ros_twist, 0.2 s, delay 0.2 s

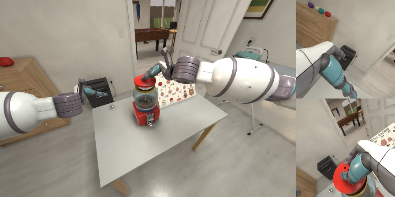R 734 14 1104, 24 79 -57, 95 -30 -2, 12, tips 22 36 153, 23 80 154, 9 56 78. L 721 328 999, 74 -35 -57, -43 -91 0, 119, tips 22 14 152, 30 -130 153, 5 -131 154. Base. Head 0 41. Camera 227 0 1377, 75 0 -66, 0 -100 0

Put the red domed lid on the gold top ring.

right_twist: {linear: {x: 0.000, y: 0.000, z: -0.046}, angular: {x: 0.00, y: 0.00, z: 0.00}}
right_gripper: {position: 0.000}
right_thumb: {thumb_x: 0.000, thumb_y: 0.000, thumb_z: 0.000}
right_index: {index_x: 0.000, index_y: 0.000, index_z: 0.000}
right_middle: {middle_x: 0.000, middle_y: 0.000, middle_z: 0.000}
left_twist: {linear: {x: 0.000, y: 0.000, z: 0.000}, angular: {x: 0.00, y: 0.00, z: 0.00}}
left_gripper: {position: 0.119}
left_thumb: {thumb_x: 0.000, thumb_y: 0.000, thumb_z: 0.000}
left_index: {index_x: 0.000, index_y: 0.000, index_z: 0.000}
left_middle: {middle_x: 0.000, middle_y: 0.000, middle_z: 0.000}
cmd_vel: {linear: {x: 0.000, y: 0.000}, angular: {z: 0.00}}
head: {pan: 0.00, tilt: 0.00}
